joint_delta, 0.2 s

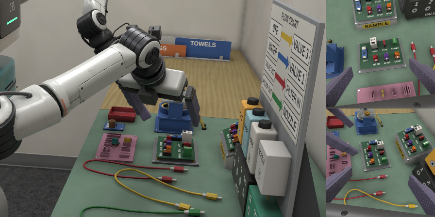R joints 55 52 -44 105 -89 69 -24, 522 -134 1023, 29 65 -71, 91 -41 -1, 128. L joints 121 17 -126 122 -118 60 110, 483 57 975, 59 -5 -81, -8 -100 1, 128. Torso joints 385. Base. Camera 430 -1187 1380, 7 95 -31, 100 -5 7

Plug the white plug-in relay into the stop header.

done
